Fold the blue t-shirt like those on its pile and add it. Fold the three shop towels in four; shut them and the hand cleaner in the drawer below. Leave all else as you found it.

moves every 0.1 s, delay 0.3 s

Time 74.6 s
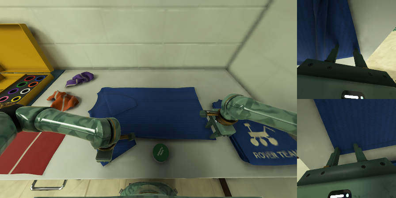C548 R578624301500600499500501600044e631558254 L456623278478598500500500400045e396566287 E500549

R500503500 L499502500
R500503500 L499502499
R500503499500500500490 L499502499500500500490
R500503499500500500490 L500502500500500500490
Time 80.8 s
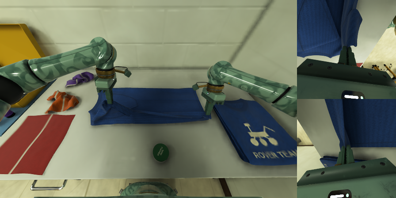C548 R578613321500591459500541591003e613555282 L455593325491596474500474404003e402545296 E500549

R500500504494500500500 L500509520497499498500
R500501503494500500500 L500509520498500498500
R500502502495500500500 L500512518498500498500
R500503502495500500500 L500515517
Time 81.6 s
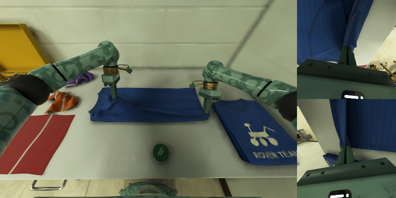C548 R578615324500583444500556583003e604555290 L455602341496594466500466406003e416552301 E500549

R500505500496499499500 L500518514
R500506499496500499500 L500519513
R500506499496500500500 L500520512
R500506499497500500500 L500520511
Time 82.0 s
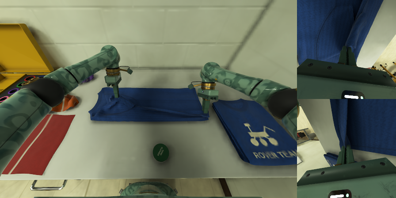C549 R578617325500579439500561579003e599556292 L455609348500593464500464407003e425555302 E500549

R499505499498500500500 L500516509
R500504499498500500500 L500511506
L500505503
hold
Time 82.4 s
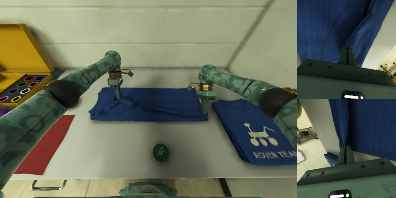C549 R577619325500576435500565576003e596558294 L455617352500593464500464407003e436557303 E500549

hold
hold
hold
hold
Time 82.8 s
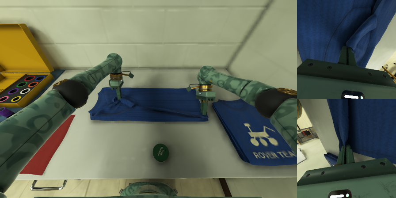C549 R577620325500575434500566575003e595558294 L455619354500594465500465406003e439557303 E500549

R500498501500500500510 L500499500500500500510
R500497502500500500519 L500498501500500500519
R500495504501500500500 L501496502501501500500
R501494504502500500508 L500495503501501500508
R500494504 L500495502501500500500
R500496503 L501496501
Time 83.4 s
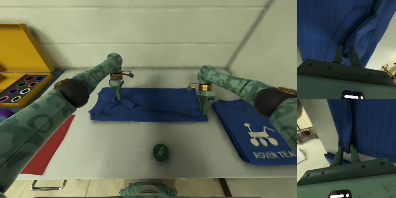C549 R577619326500575434500566575022e594558294 L455619354500594465500465406022e440556303 E500549

hold
L500499500
hold
hold
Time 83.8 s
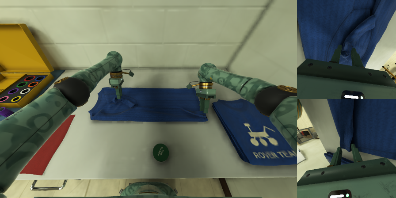C549 R578618327500576435500565576030e594557295 L455618355500594466500466406030e441555304 E500549

R500497504503500500500 L500497503503500499500
R500495508507500500500 L500494507507500499500
R500492514511500500500 L499491511511500500500
R500489517513500500500 L499488513513500500500
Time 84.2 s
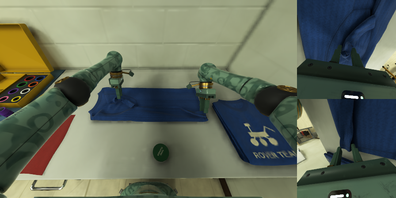C549 R578618328500577436500564577030e594557295 L456617356500595467500467405030e440555304 E500549

R500483516514500500500 L501483512512500500500
R500479513514501500500 L501478510510500500500
R500474509514501500500 L503474507508500500500
R500471506514500500500 L503472504507500499500
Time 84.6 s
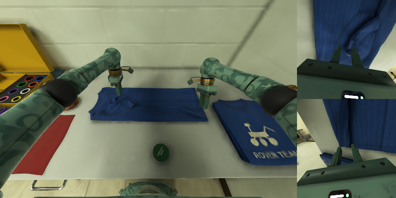C549 R578613334500587451500549587030e599554293 L455612361500599483500483401030e428555303 E500549

R500469505513500500500 L503470503507500499500
R500469505513500500500 L503471503507500500500
R500474504510500501500 L503477502505500500500
R500481503507500501500 L503483502503500500500
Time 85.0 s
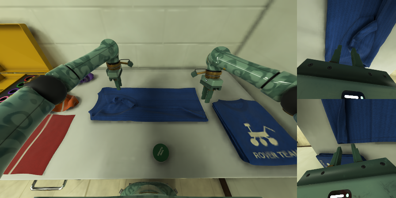C549 R578602338500595469501531595030e607549289 L457601363501600495500495400030e422551302 E500549

R500491502504500500500 L501491501
L500496500501500500500
R500499499
R500499499
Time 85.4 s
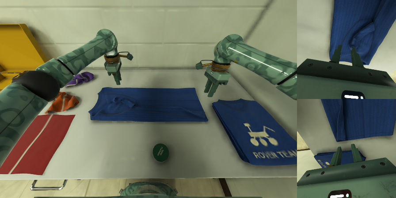C548 R578594339500598481501519598030e611546286 L458594364500600500500500400030e420548302 E500549

hold
R498500499
R496500500 B500498499
R494499500500499500500 B501496498
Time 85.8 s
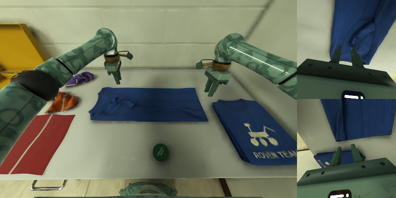C549 R578593339500598481501519598030e611546286 L458594364500600501500501400030e420548302 E500549

R493499500 B501495497
R490500501500499500500 B501494496
R487499501500499500500 B501493495
R486499500500499500500 B502491494
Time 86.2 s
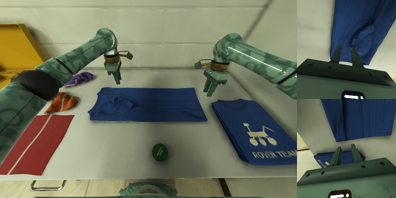C549 R576593339500598480500520598030e610545287 L458594364500600501500501400030e420548302 E500549

R485500500 B502490493
R483500501500499500500 B502489493
R480499501500498500500 B502488492
R478499501 B502487492
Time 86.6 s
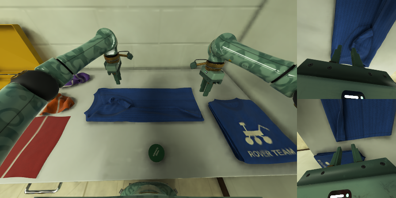C549 R570593340501598480498520598030e607545289 L458594364500600501500501400030e420548302 E500549

R478500501500498501500 B502486491
R477500500 B502485491
R475499500500498500500 B503484490
R475499500500498500500 B503484490
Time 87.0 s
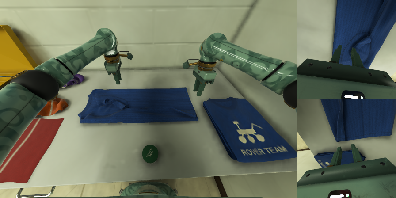C549 R561594341501598480496520598030e602545293 L458594364500600501500501400030e420548302 E500549

R473499501500497500500 B503484489
R473500500 B503483489
R472499500501498500500 B503483489
R472499500501498500500 B503482489
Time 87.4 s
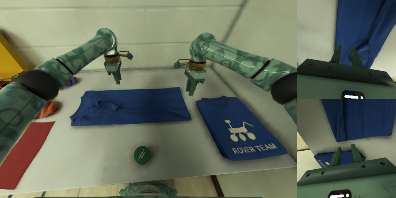C549 R550593341502598480493520598030e595545296 L458594364500600501500501400030e420548302 E500549

R472499499500498500500 B503483488
R472499499500498500500 B503483488
R473500499500498500500 B502483489
R473500499500498500500 B502483490
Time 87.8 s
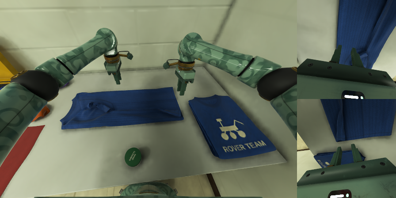C549 R539593341503598480490520598030e587544300 L458594364500600501500501400030e420548302 E500549

R474499498500498501500 B503484490
R474499498501498501500 B503484489
R476500499501498500500 B503484490
R478499498500498500500 B502485491
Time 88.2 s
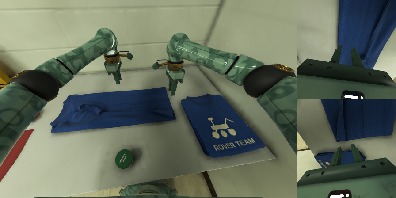C548 R528593341503598480487520597030e578544303 L458593364500600501500501400030e420548302 E500549

R478499498500498500500 B502486491
R479499498 B502488491
R482499498501498500500 B502489492
R484499498 B502489493
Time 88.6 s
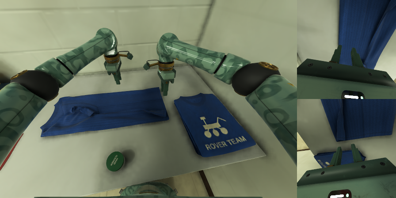C548 R518593341504598480484520597030e570544304 L458594364500600501500501400030e420548302 E500549

R485499498 B502490494
R487500499500499500500 B501492495
R489500499 B501494496
R491499498 B501495497
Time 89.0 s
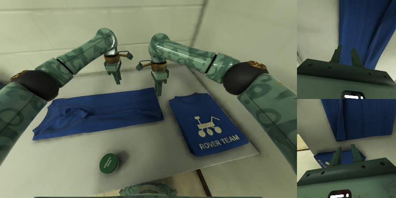C548 R511593340504598481483519597030e564543305 L458594364500600501500501400030e420548302 E500549

R494499499 B501496497
R496500499 B500497498
hold
hold
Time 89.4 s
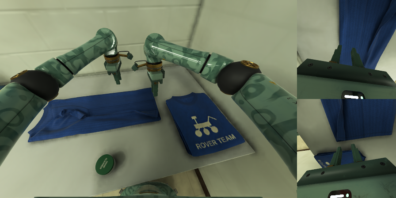C549 R507593340504598481482520596030e561543305 L458594364500600501500501400030e420548302 E500549

hold
hold
hold
hold
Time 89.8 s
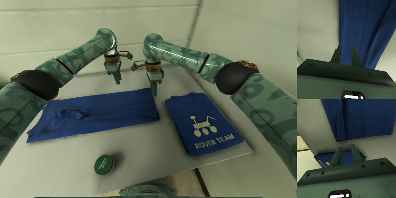C549 R507594340504598481482520596030e561543305 L458594364500600501500501400030e420548302 E500549

R500500498501504500500 L502500499501503500500
R500501496502508500504 L505501500501506501504
R500501494503513499500 L509501500502510501500
R500501494503516499503 L511501500502512502503
R499502493504518499500 L512502500502514502500
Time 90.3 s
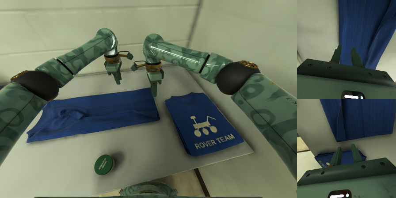C549 R507594339503598482487518597034e562543305 L458594364500600501496501400034e420549302 E500549

R499502493504518499500 L512502501502514502500
R499502493504518499500 L513502501503514501500
R500502493503519499506 L512502500503514501505
R499502492504518499500 L512502500502514502500
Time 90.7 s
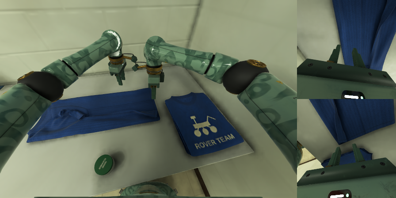C549 R506595337501599487511513598037e566542305 L463595365498600504477504403037e423550303 E500549

R499502493504518499500 L512501500502513502503
R500502493504518500500 L512501501503514502500
R500501493503518500505 L512502501503514501500
R500501493503518499500 L512502500503514501500
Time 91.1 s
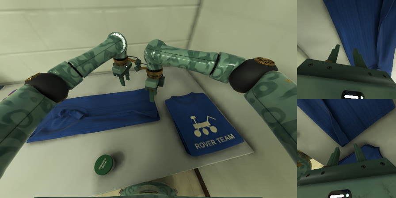C549 R506596334500600492537507592043e570541304 L468596365497600508458506409045e426551303 E500549

R500502493504518499500 L512502500502514502505
R500504493504518499500 L513504501502514502500
R500506493503518499500 L515506502502514502500
R500509494501517499500 L516510504503516503500
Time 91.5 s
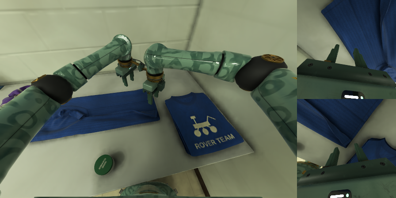C549 R506597331500600498561502580048e573538304 L473597366497599513440508420050e429553303 E500549

R500513495500517500503 L518513505503518504500
R500516496500517500500 L519515506502518504500
R500516496500517500500 L519516506502518504500
R500515496500517500500 L519516506503518504500
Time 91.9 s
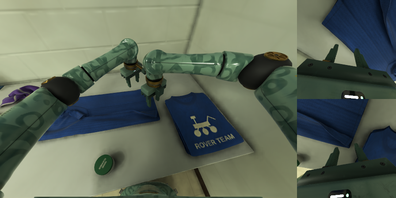C548 R506601329501600500579499562051e573538304 L480601367496599517423508437050e435555303 E500549

R499515495500517501500 L519515506503518504500
R500516495500517501500 L519515506503518504500
R500516495500516500500 L519516506502517504500
R500519496501513500500 L516521505502514503500
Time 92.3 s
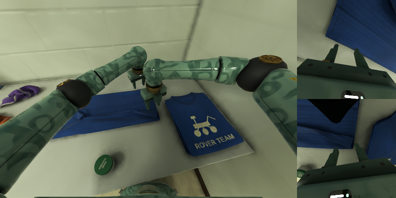C549 R506608327500600500592500540051e573540304 L488608370495598520409504459050e444557303 E500549

R499521497501510500500 L513524504502510502500
R500521498500505500500 L509524502501506501500
R500516500 L505519501
R500509500 L502512500501500500500
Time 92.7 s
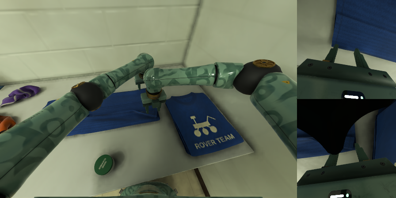C548 R506616326500600500598500521051e572544304 L495617372495597523402500479050e454559301 E500549

hold
R500500499 L500499500
R500500499500500500497
hold
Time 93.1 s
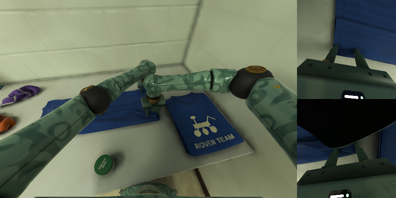C549 R506621326500600500598500520051e571547304 L496622372495597524402500481050e457561300 E500549

hold
hold
R496500499 L500501500
R493502498 L500502500
R494503498500500500503 L500503500
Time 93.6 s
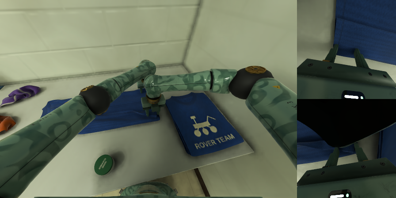C549 R506621326500600500598500520048e571547304 L496622372495597524402500480050e457561300 E500549

R498503499500500500503 L500503500
R500503499 L500503500
R501503499500500500497 L500502500
R500503500 L500502501
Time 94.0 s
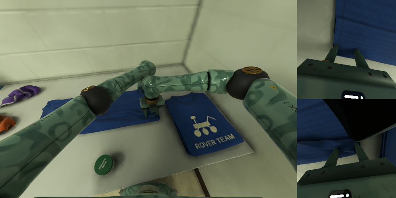C549 R504622326500600500598500520051e570547304 L496623373495597524402500480050e458561300 E500549

R500503500 L499503501
R500503499
R500503500
R500504500
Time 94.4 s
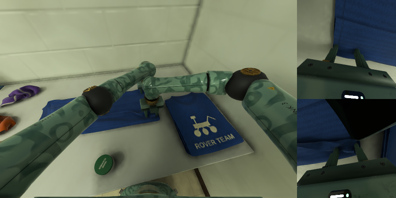C548 R504623326500600500598500520048e569549304 L496624373495597524402500480050e460560300 E500549

R500504500500500500492 L499503500500500500490
L499503500500500500490
hold
R500502500500500500500
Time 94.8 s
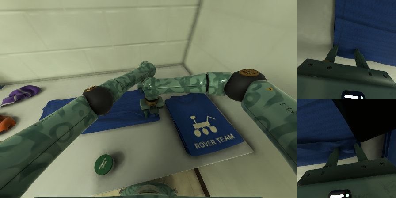C548 R504624326500600500598500520041e569549304 L496624373496597525402500480041e460561300 E500549

R500503500500500500493 L499503500500500501493
R499503500 L498503500
R499503499500500500492 L497503499499500500492
R498503499 L496504499
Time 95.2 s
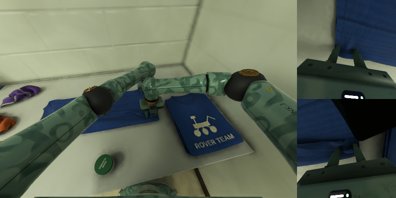C548 R504624326500600500598500520034e569549304 L496624374495597525402500481034e460561300 E500549

R497503499500500500493 L496504499500499500493
R497503499 L496503499
R497503499499500500492 L496503499500500501490
R497503498 L495504499499500501490
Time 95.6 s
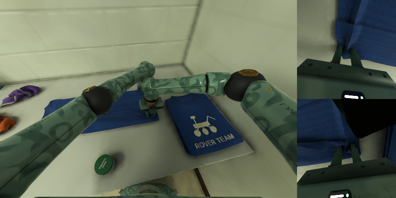C548 R503624326500600501598500520020e569549304 L495624373496597525402501480021e458561300 E500549

R497503498500500500495 L495504499499500500495
R496503499 L495504498
R496503499 L496504498500500500495
R496503499 L496504499500500500495
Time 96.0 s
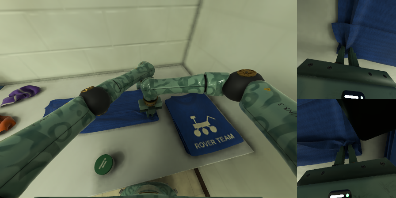C548 R502624325500600501598500520007e568549304 L494624373495597525402500480010e456562300 E500549

R497503498 L495504499
R497503498 L495504499
R497503499 L495504499
hold
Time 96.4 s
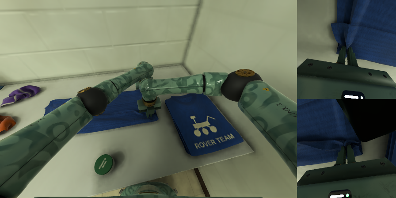C548 R500624325500600501598500520007e567549305 L493624373496597525402501480008e453563301 E500549

hold
R499503499
L498504500499500501500
hold
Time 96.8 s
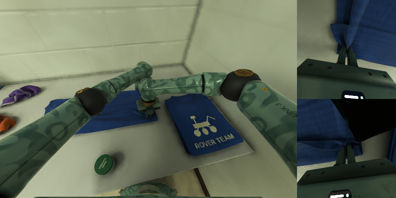C548 R500624325500600501598500520007e566549305 L492624373496597525402501480008e452563301 E500549

hold
R500500500499500500503
R501500500499500500525
R502498500
R504495500500500500540
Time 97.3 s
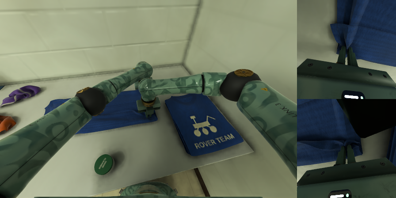C548 R500624325500600501598500520007e566549305 L492624373495597525402500481008e453563301 E500549

R504493501500500500540
R504493500500500500516
R504495497
R504498494
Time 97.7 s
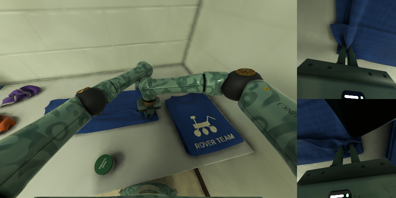C548 R501623325500600500598500520046e568548304 L492624373495597525402500481008e453563301 E500549

R504500493
R504501493
R504502495
R503504496
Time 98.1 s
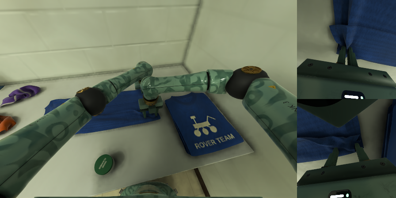C548 R503621323500600500598500520052e570547304 L492624373495597525402500481008e453563301 E500549

R501505498
R500505499
hold
hold
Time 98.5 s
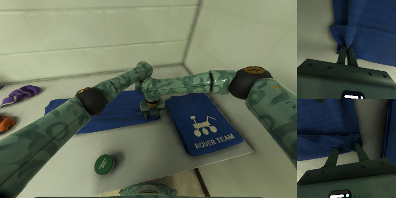C548 R504622321500600500598500520052e571547304 L492624373495597525402500481008e453563301 E500549

hold
R500501500
R500502500
R500503500
R500503500
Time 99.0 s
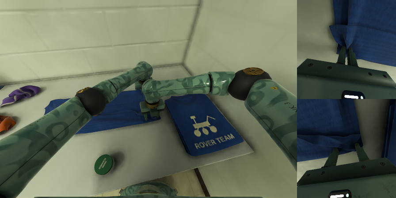C548 R504623321500600500598500520052e571548304 L492624373495597525402500481008e453563301 E500549

hold
R500502500
R500502500
R500503500
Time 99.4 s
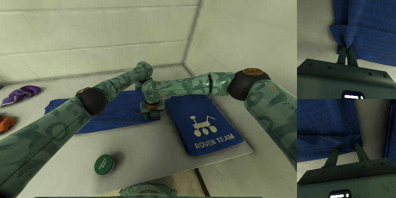C548 R504624321500600500598500520052e571548304 L492624373495597525402500481008e453563301 E500549

R500503500500500500490
R500503500500500500490
R500503499500500500494
R500502500499500500503
R500503500499500500493
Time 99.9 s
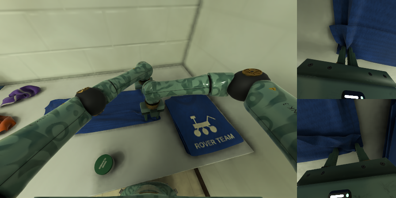C548 R504624321500600501598500520043e571549304 L492624373495597525402500481008e453563301 E500549

R499503500
R498503499500500500493
hold
R497503499500500500493
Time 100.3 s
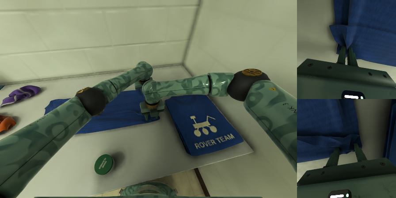C548 R504624321500600500598500520038e571549304 L492624373495597525402500481008e453563301 E500549

hold
R497503500499500500492
R497503500
R497504499500500500492
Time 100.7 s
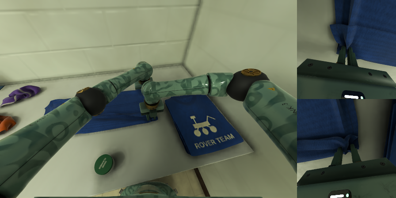C548 R503624321500600501598500520025e570549304 L492624373495597525402500481008e453563301 E500549

hold
R498503499500500500495
R497503500
R497503500
